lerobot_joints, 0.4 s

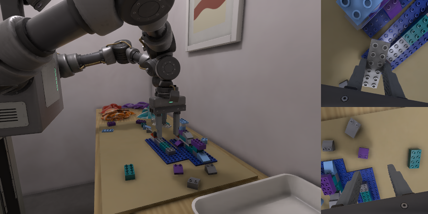R joints 117 31 -116 110 -72 17 71, 505 -243 159, 1 -2 -100, -100 -9 0, 50. L joints 107 -3 -120 73 -65 25 -68, 581 30 105, 0 0 -100, -81 -58 0, 31. Torso joints 658. Base. Camera 302 -756 361, 32 92 -20, 94 -33 -1
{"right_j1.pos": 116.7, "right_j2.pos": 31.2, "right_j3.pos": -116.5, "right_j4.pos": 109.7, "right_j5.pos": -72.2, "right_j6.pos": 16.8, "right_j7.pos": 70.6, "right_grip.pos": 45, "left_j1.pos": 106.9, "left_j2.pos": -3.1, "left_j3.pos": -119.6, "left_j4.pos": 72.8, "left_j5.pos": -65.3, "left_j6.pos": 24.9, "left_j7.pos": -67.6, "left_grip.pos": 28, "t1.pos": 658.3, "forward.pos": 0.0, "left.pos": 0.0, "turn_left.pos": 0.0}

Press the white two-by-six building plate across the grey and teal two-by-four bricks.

{"right_j1.pos": 117.8, "right_j2.pos": 33.6, "right_j3.pos": -116.2, "right_j4.pos": 110.9, "right_j5.pos": -72.4, "right_j6.pos": 17.5, "right_j7.pos": 69.6, "right_grip.pos": 45, "left_j1.pos": 107.5, "left_j2.pos": -10.5, "left_j3.pos": -123.1, "left_j4.pos": 71.8, "left_j5.pos": -59.8, "left_j6.pos": 27.4, "left_j7.pos": -88.3, "left_grip.pos": 0, "t1.pos": 658.2, "forward.pos": 0.0, "left.pos": 0.0, "turn_left.pos": 0.0}
